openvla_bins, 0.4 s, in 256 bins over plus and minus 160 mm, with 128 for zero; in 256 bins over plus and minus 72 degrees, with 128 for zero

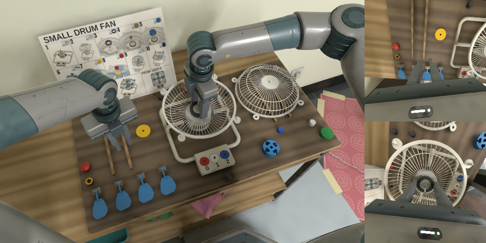R 56 -46 878, 3 51 86, 42 77 -47, 55. L -175 64 781, 3 51 86, 85 -46 25, 24. Base. Camera 849, -2 -51 -86

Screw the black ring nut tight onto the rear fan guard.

128 128 128 128 128 128 138 128 128 128 128 128 128 49 128 128 128
